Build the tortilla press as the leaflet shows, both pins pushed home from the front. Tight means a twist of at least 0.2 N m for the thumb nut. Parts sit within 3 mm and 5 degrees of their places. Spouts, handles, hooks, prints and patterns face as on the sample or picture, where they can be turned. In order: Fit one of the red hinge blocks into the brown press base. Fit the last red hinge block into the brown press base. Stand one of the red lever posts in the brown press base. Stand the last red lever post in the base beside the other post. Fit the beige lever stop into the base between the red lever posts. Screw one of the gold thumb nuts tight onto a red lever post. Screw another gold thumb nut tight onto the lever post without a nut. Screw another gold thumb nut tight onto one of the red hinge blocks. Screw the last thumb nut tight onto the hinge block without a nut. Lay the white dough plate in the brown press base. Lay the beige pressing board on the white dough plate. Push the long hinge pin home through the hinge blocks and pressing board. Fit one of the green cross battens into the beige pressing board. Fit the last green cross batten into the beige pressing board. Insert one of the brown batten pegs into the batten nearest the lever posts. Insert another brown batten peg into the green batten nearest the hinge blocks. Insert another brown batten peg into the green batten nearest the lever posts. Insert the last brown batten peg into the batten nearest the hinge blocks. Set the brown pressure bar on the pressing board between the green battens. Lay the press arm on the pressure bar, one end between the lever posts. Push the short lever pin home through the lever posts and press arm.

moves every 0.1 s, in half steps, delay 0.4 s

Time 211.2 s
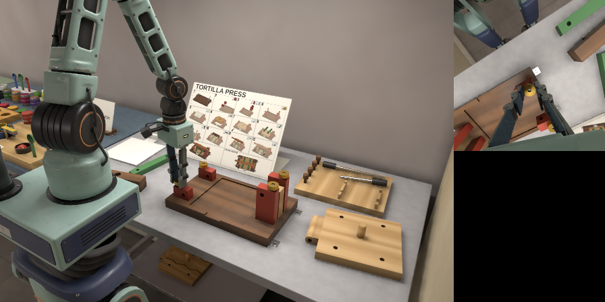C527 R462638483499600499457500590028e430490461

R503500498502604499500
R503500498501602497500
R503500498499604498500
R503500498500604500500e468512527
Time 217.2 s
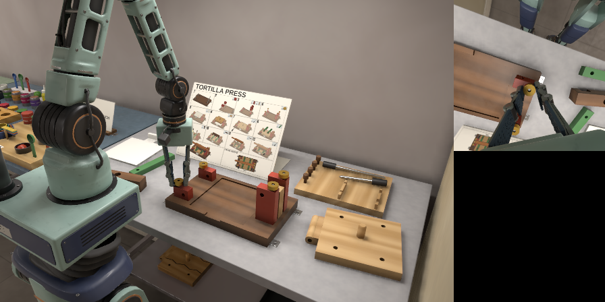C527 R462639483499600500401499516028e436489457

R502500499500602500500
R502500499500604500500
R502500499500604500500
R502500499500602500500e476506522
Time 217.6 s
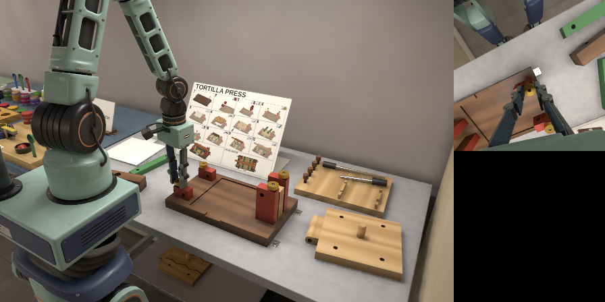C527 R462639483500600500441500581028e432490460

R502500499500602500500
R502500499500602500500
R502500499500602500500
R502500499500602500500
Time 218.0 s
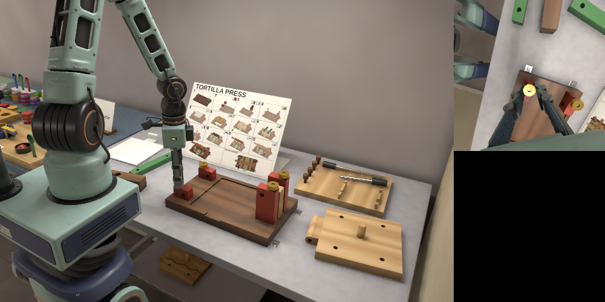C527 R462639483500600500526500597028e427491465

R502500499500602500500
R502500499500604500500
R502500499500604500500e464518529
R502500499500602500500
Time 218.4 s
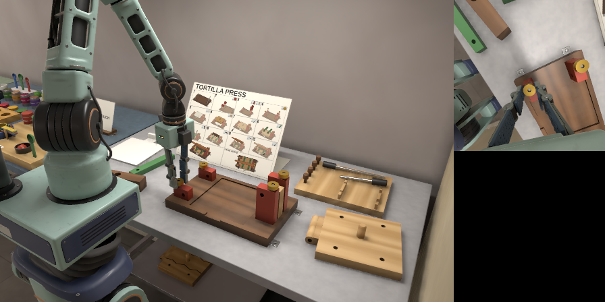C527 R462639483499600500581501559028e421492469

R502500499500600500500
R501500497500604500500
R501500497500596500500
R502500499500560500500
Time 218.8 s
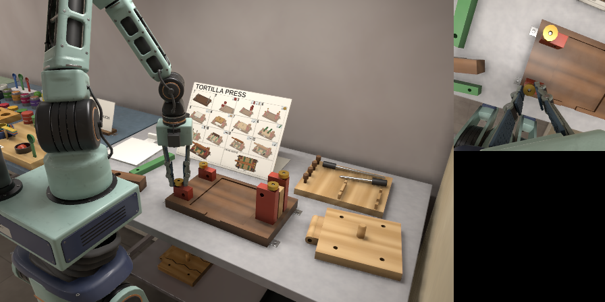C527 R462639483499600500597501475028e414496475

hold
R502500499500502500500
hold
R502500499500498500510
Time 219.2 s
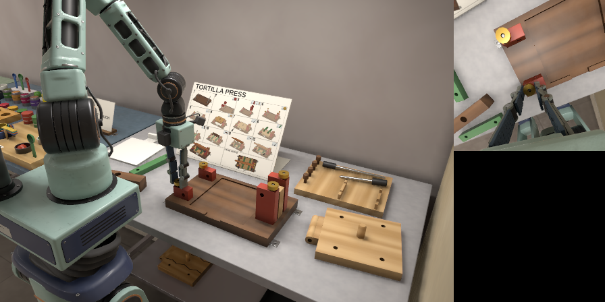C527 R462639483500600500569500427028e408500480

R502500499500496500500
R501500497500484500500
R499500498500448500500
R500500500500414500500
R500500500498400501500
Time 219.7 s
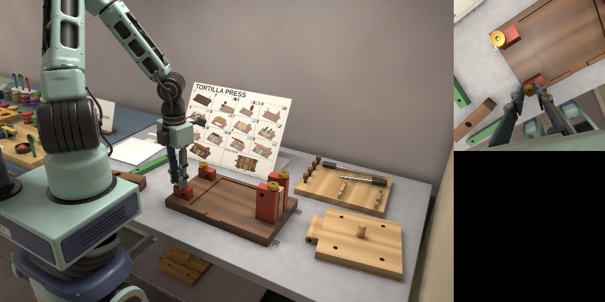C527 R463639483500600500569500428037e408500480

R500500500500394500500
R500500500500394500500
R499500498500394500500
R498500501500396500500
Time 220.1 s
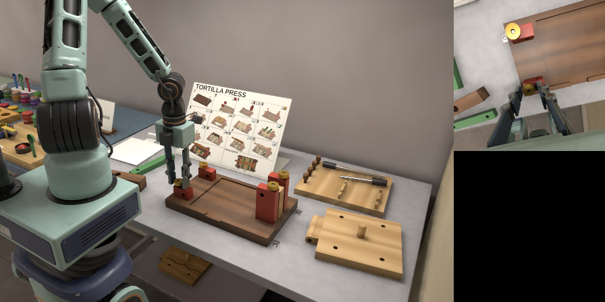C527 R463639483500600500594500465038e414496476

R500500500500396500500
R500498500500396500500
R500498500500396500500e520492483
R500500500500396500500
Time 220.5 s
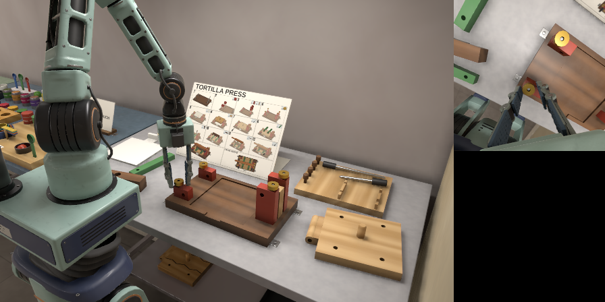C527 R462639483500600500585500552038e421493470

R500500500500394500500
R500500500500394500500
R500500500500398500500
R500500500500398500500
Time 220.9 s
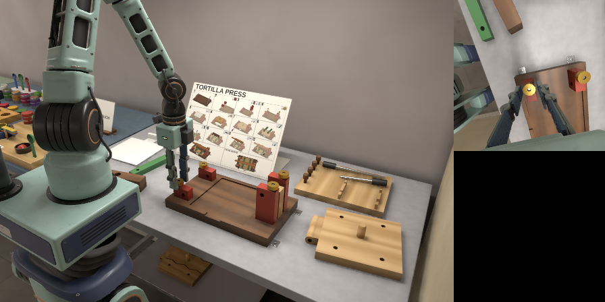C527 R462639483500600500522500597038e426491465

R500500500500396500500
R500500500500396500500
R500500500500396500500
R500500500500396500500
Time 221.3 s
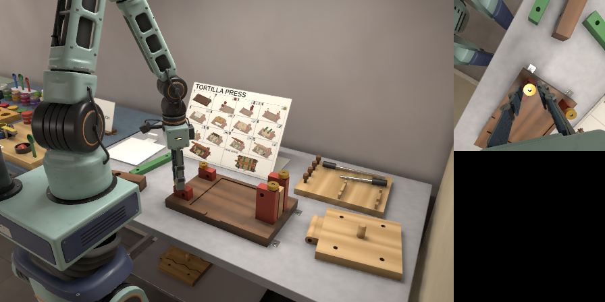C527 R463639483500600500445500584038e432490461

R500498500500396500500
R500498500500394500500
R498500501500394500500
R498500501500396500500
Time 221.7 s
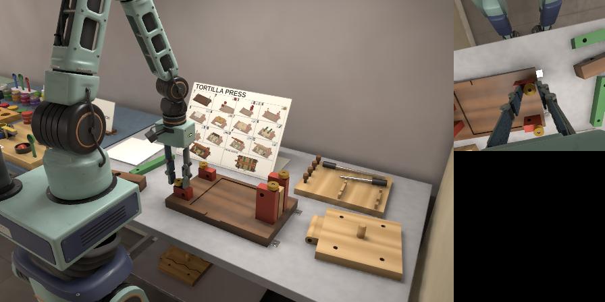C527 R463639483499600500402499520038e436489457

R500500500500396500500
R500500500500396500500
R500500500500402500500e511500491
R500500500502440499500
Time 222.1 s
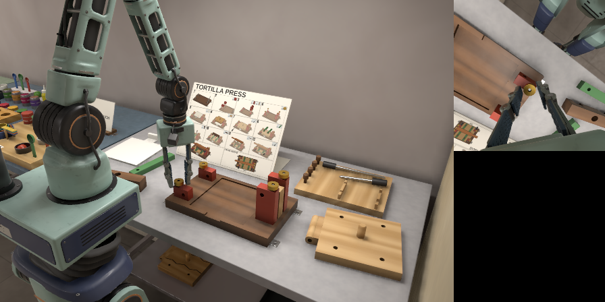C527 R462639483499600500418499443038e440489454

R500500500502480499500
hold
hold
R500500500500506500481
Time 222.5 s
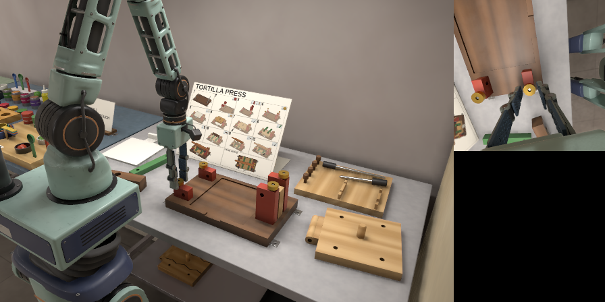C527 R463639483499600500468499405038e443489452

R500500500500516500500
R500500500500548500500
R500500500498584501500
R500500500498600501500
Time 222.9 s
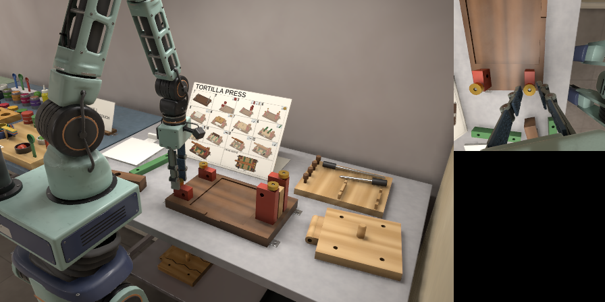C527 R463639483500600500471500404038e443489452

R500500500500602500500
R500500500500602500500
R500500500500600500500
R500500500501602502500
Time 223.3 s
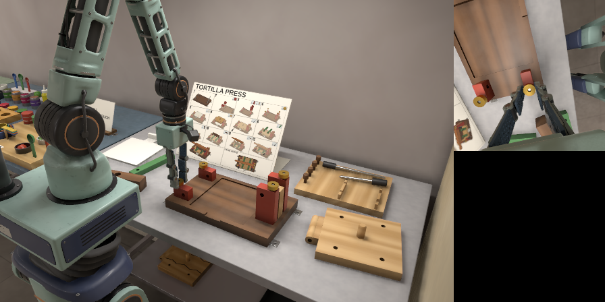C527 R462639483500600500432499427028e440489454

R501500502501602502500
R501500502500602500500
R503500501500602500500
R503500501501600502500
